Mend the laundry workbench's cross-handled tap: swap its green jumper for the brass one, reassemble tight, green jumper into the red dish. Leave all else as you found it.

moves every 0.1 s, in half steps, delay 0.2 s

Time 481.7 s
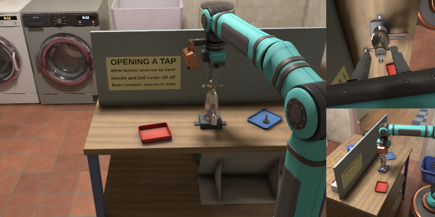C531 R544654547500600500507500400043

R501498498500642500500
R501498497500642500500
R500498497500642500500
R500498497500642500500
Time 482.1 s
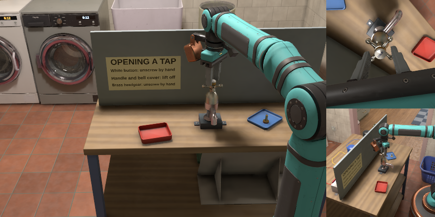C531 R544654546500600500439500421043

R501498498500642500500
R501498498501642498500
R500498498500642498500
R500498498500642500500
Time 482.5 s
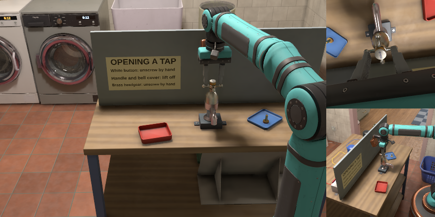C531 R544654546500600500400500502043

R499500498500642500500
R501500497500642500500
R501498499501642499500
R501498498501642498500
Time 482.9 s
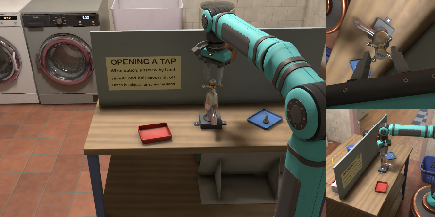C531 R544654546500600500435500576043

R501498498500642500500
R500498498500640500500
R500498498500640500500
R500498498500642500500
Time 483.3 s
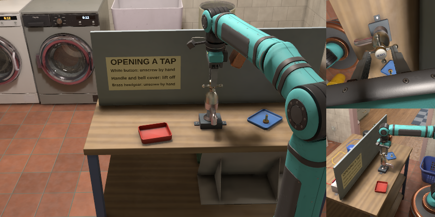C531 R544654546500600500512500599043

R499498498500634500500
R500498497500596500500
R501498499499544501471
R501498498499472502500
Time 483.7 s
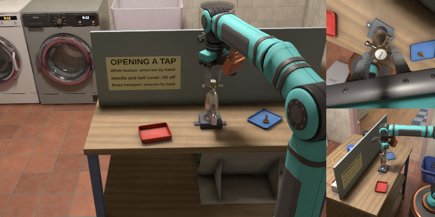C531 R544654546500600500580500561043

R501498498500414500500
R499498497500376500500
R500498497500362500500
R499498498500358500500
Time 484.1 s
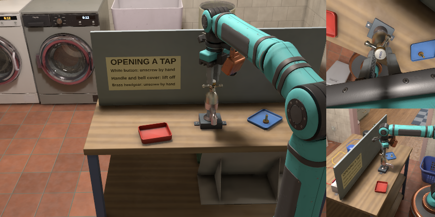C531 R544654546500600500568500573022

R499496498500358500500
R500496498500358500500
R500496498500358500500
R498496498500358500500
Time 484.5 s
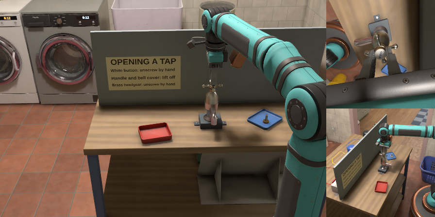C531 R544654546500600500503500600022

R499496497500358500500
R499496497500358500500
R500496497500358500500
R500496496500358500500
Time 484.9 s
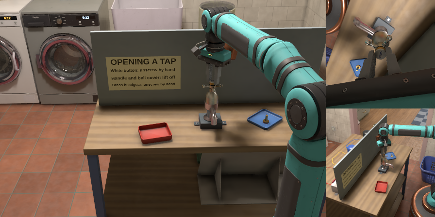C531 R544654547500600500421500561022

R499494496500358500500
R499494496500358500500
R500494496500358500500
R501494496499358502500
